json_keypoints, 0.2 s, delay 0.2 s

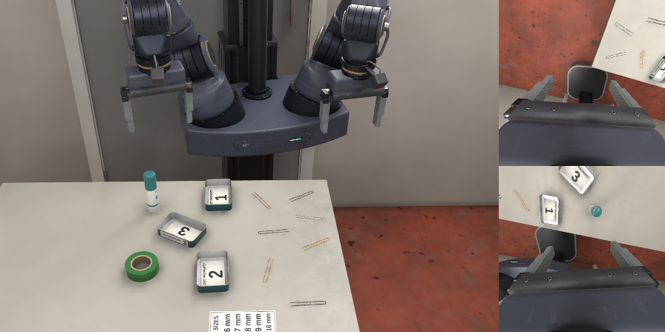R 383 -306 185, 0 0 -100, 10 -100 0, 110. L 435 97 157, 0 0 -100, 0 -100 0, 110. Camera 1392 -342 785, -79 18 -58, 22 98 0
{"right": {"points": [383.2, -305.8, 304.8, 376.6, -240.9, 184.9, 389.1, -370.3, 184.7]}, "left": {"points": [434.9, 96.5, 277.4, 434.6, 31.7, 157.3, 434.7, 161.7, 157.5]}}

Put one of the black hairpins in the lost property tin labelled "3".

{"right": {"points": [405.1, -219.1, 272.5, 387.2, -192.7, 152.7, 421.9, -244.0, 152.2]}, "left": {"points": [435.3, 115.2, 277.2, 435.2, 50.2, 157.1, 435.2, 180.2, 157.2]}}
